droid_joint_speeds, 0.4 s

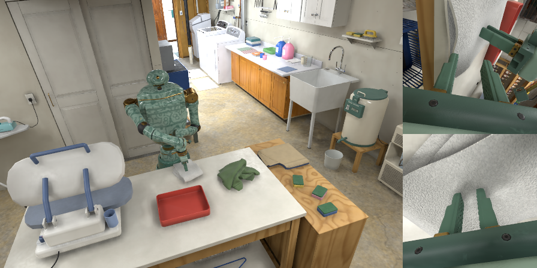R joints 86 -9 -99 46 -118 85 -59, 559 63 30, 8 7 -99, -100 0 -8, 20. L joints -2 6 -41 125 -17 -70 149, 431 53 51, 90 -11 -43, 43 1 90, 34. Torso joints 342. Base. Camera 2007 -99 1162, -84 17 -51, 25 97 -8

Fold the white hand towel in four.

[0.00, 0.00, 0.00, 0.00, 0.00, 0.00, 0.00, 0.82, -0.05, 0.00, -0.03, 0.03, -0.05, 0.00, 0.01, 0.69, 0.000, 0.000, 0.000, 0.000]
